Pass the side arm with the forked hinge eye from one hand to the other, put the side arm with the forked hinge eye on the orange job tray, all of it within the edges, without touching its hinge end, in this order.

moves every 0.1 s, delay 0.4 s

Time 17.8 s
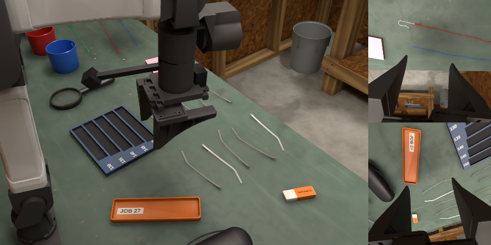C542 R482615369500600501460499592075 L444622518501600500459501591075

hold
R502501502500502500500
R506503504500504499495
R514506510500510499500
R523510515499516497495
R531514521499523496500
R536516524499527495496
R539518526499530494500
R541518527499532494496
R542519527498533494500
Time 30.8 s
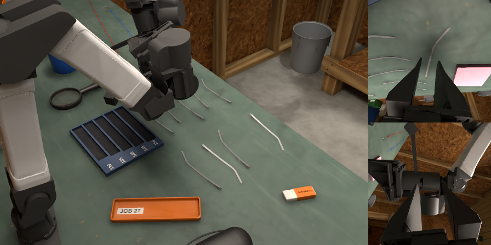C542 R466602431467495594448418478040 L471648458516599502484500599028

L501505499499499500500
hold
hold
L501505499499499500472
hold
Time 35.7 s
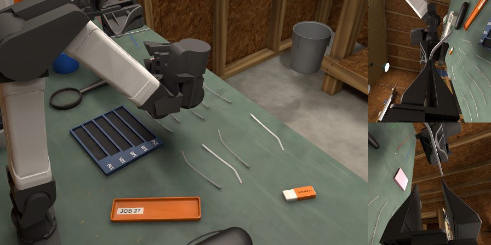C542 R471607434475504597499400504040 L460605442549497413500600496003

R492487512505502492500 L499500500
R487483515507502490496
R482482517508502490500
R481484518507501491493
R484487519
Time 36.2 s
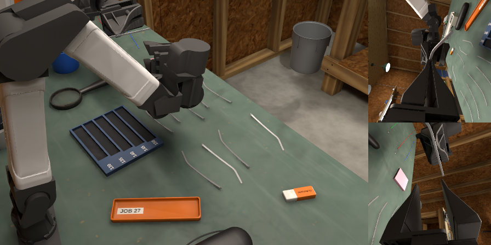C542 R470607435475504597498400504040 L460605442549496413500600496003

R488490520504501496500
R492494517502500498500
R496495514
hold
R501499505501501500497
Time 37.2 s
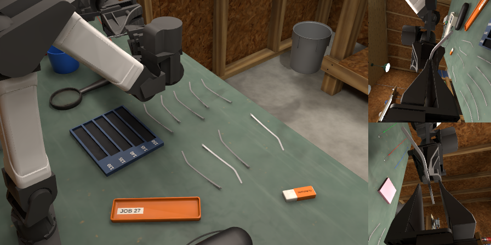C542 R460601445473499596487401495028 L460605442549496413500600496003

R501500501500501500471
hold
hold
hold
hold
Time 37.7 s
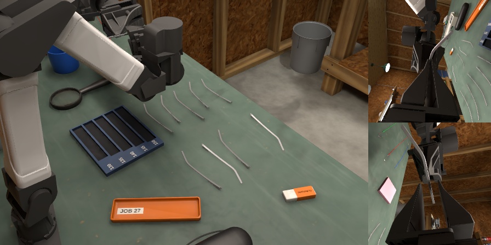C542 R460601446473499596487401495007 L460605442549496413500600496003

hold
L499499499500501500519
hold
hold
hold
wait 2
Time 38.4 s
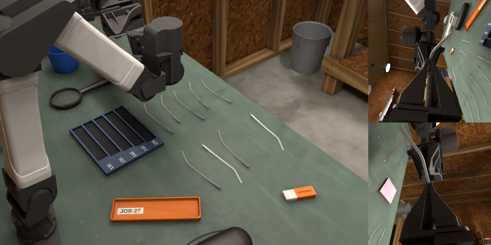C542 R460601446473499596487401495003 L460605442549496413500600496022

R503502496499502499500 L497500504
R504504490496505499500 L495500510500501501506
R507509480491508499500 L490501520
R510513470486512498500 L486501530499501500508
R514521463481514499500 L482501536
R515527458477515500500 L480499537499503499504
R514534455474516501500 L481497531
R512536453471516502500 L483496523
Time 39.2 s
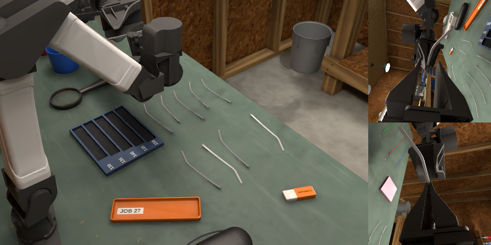C542 R462600442477501597485401498003 L460605446550497414500600496036

R510538451470515503500 L487497513
R509538449469514503500
R508537448468513504500
R506536446468512504500
R504534445468510504500
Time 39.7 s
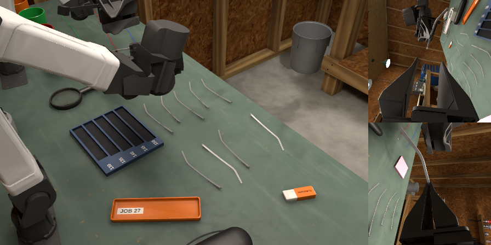C542 R468603427497522598482404521003 L455606459551496414499600495040

R503533444467509505500
R501531443467508505500
R500530443467507505500
R500529442467506506500
R500528442467505507500
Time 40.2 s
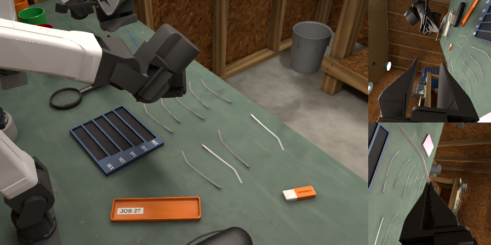C542 R475612410513551585489415552003 L454606460549496413500600495040

R502526442467504507500
R502525441467503508500
R503524440467502508500
R503524440468501509500
R503524440468501509500
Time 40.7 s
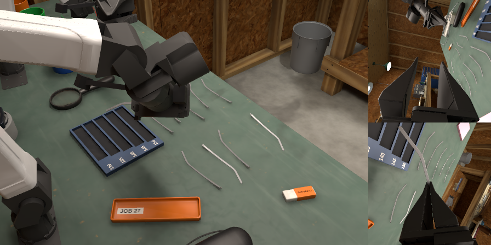C542 R479619392519577562499437578003 L454606460549496413500600495040

R503524441469500509500
R503527444471500508500
R503530450473501506500
R503531459477501504500
R504529469482501502500
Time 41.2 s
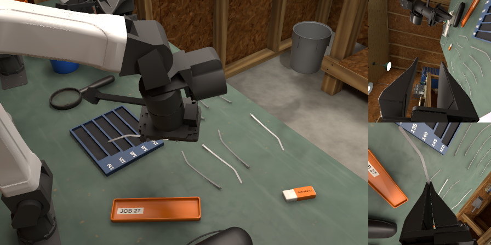C542 R482627375514593534507465593003 L454606460549496413500600495040

R506522479487501499500
R507515487
hold
hold
hold
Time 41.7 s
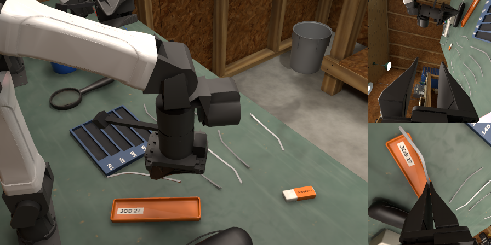C542 R482638359505600504511495599003 L454606460549496413500600495040

hold
R511507496499497496500
R519513494499495493500
R525520491498494490500
R527525490498493489500
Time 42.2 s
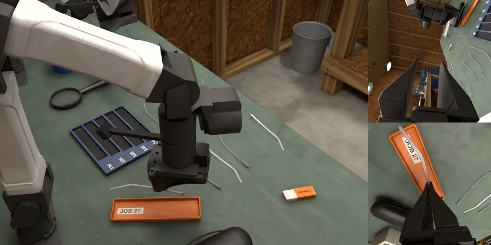C542 R484641357507600500511499599003 L454606460549496413500600495040

R521526491498495491500
R514524493498496494500
R507519495499498497500
R502514497499499499500
R501509498
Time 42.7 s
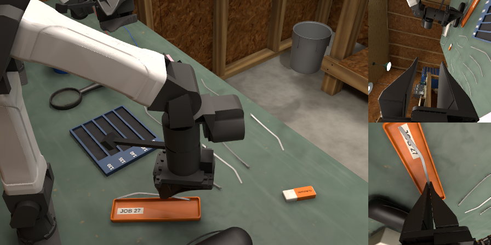C542 R488646355512599499508500600003 L454606460549496413500600495040

hold
R501505498
hold
R501504498499499500511
hold
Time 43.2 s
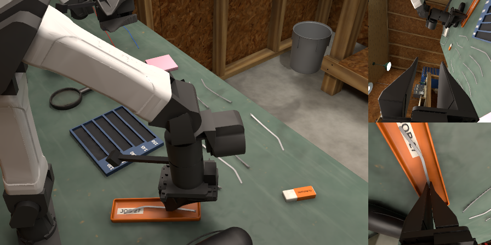C542 R489652354514599499506500600003 L454606460549496413500600495040

hold
hold
hold
R501501497
R501496497498500500507
R501486497
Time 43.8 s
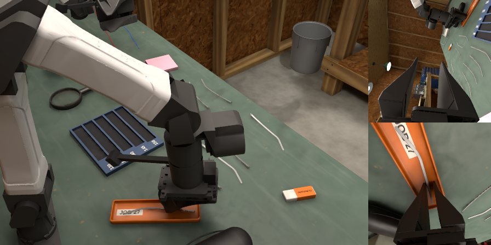C542 R489652354514599500506499600014 L454606460549496413500600495040

R500475497498500500518
R499462498
R496456498499499501508
R493459497
R489468497
R488480497
hold
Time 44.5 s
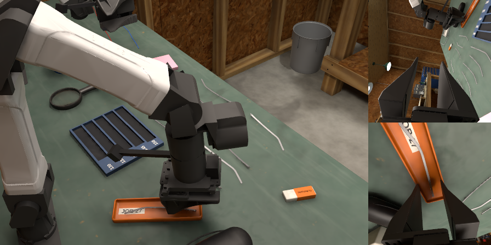C542 R491646354517599499506500600037 L454606460549496413500600495040

hold
hold
hold
R498498499499500501500
hold
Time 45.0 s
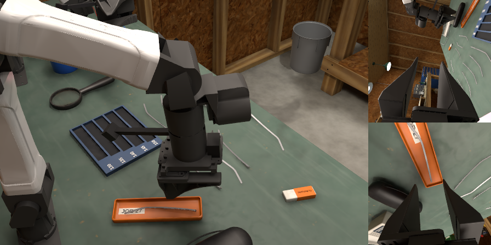C542 R491635354516599499506500600045 L454606460549496413500600495040

hold
R499499498
hold
hold
hold
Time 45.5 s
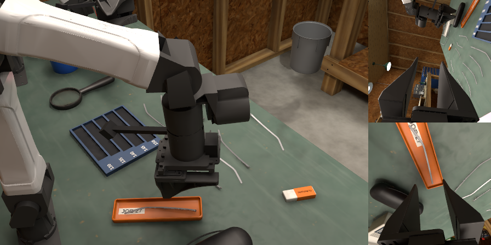C542 R489634354514599499506500600045 L454606460549496413500600495040

hold
hold
hold
hold
hold
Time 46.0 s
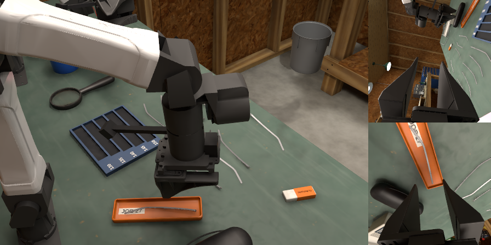C542 R489634354514599499506500600045 L454606460549496413500600495040

hold
hold
hold
hold
hold
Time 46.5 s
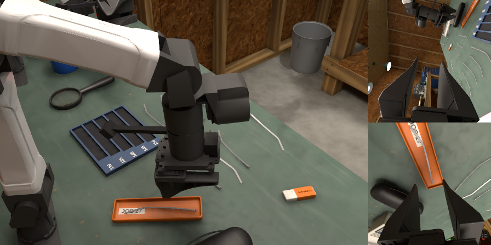C542 R489634354514599499506500600045 L454606460549496413500600495040

done
